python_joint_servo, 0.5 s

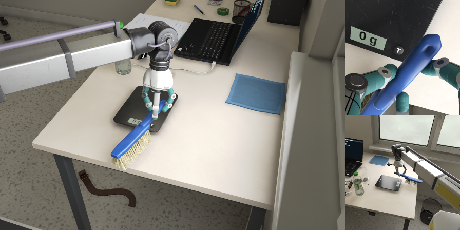R joints -45 154 144 -6 -100 57, 564 471 829, -4 -20 -98, 98 -22 0, 37, tips 0 -16 150, 27 17 145, -28 16 146. Torso joints 590. Camera 865 -307 1544, -22 72 -66, 95 30 1
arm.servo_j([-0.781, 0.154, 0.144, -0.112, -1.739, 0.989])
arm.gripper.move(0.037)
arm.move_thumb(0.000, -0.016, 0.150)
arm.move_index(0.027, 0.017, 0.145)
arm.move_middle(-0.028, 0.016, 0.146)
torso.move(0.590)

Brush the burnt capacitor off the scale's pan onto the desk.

arm.servo_j([-0.774, 0.141, 0.131, -0.033, -1.568, 0.804])
arm.gripper.move(0.022)
arm.move_thumb(0.000, 0.006, 0.139)
arm.move_index(0.023, 0.002, 0.142)
arm.move_middle(-0.023, 0.002, 0.142)
